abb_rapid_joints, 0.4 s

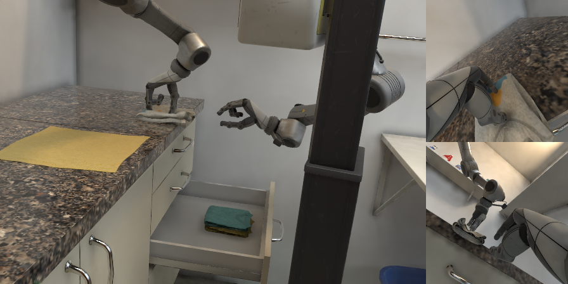R joints -46 -1 23 107 145 -62 -127, 269 -304 422, 92 18 -34, 33 7 94, 8, tips 16 33 134, 17 68 135, 7 47 80, -11 44 71. L joints 83 -5 -97 82 -135 83 -54, 447 -205 435, 1 -8 -100, -99 -17 1, 33, tips 13 -17 134, 16 -85 135, 7 -47 80, -11 -44 71. Torso joints 847. Base. Camera -152 1000 742, 31 -91 -28, -93 -35 8
T_ROB_R: MoveAbsJ [-45.8,-1.4,22.6,107.4,144.8,-61.8,-126.7], vmax, fine, tool0;
T_ROB_R: g_MoveTo 8.1;
T_ROB_R: Set_thumb [15.7,33.4,134.2];
T_ROB_R: Set_index [16.9,68.4,135.1];
T_ROB_R: Set_middle [6.8,47.1,80.2];
T_ROB_R: Set_ring [-10.8,43.6,71.3];
T_ROB_L: MoveAbsJ [83.3,-4.7,-97.4,81.7,-134.8,82.9,-54.3], vmax, fine, tool0;
T_ROB_L: g_MoveTo 32.6;
T_ROB_L: Set_thumb [13.1,-17.2,134.3];
T_ROB_L: Set_index [15.8,-84.6,135.4];
T_ROB_L: Set_middle [6.9,-47.3,80.3];
T_ROB_L: Set_ring [-10.8,-43.6,71.4];
Set_torso [847.0];
Set_base [0.0,0.0,0.0];

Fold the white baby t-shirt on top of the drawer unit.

T_ROB_R: MoveAbsJ [-45.8,-1.4,22.6,107.3,144.8,-61.9,-126.7], vmax, fine, tool0;
T_ROB_R: g_MoveTo 8.2;
T_ROB_R: Set_thumb [15.7,33.3,134.2];
T_ROB_R: Set_index [16.7,68.6,135.1];
T_ROB_R: Set_middle [6.6,46.9,79.9];
T_ROB_R: Set_ring [-10.8,43.8,71.0];
T_ROB_L: MoveAbsJ [79.9,-5.6,-94.8,81.9,-138.1,87.5,-54.2], vmax, fine, tool0;
T_ROB_L: g_MoveTo 34.2;
T_ROB_L: Set_thumb [13.1,-15.3,133.8];
T_ROB_L: Set_index [15.8,-84.7,135.5];
T_ROB_L: Set_middle [6.8,-47.7,79.6];
T_ROB_L: Set_ring [-10.8,-43.6,71.5];
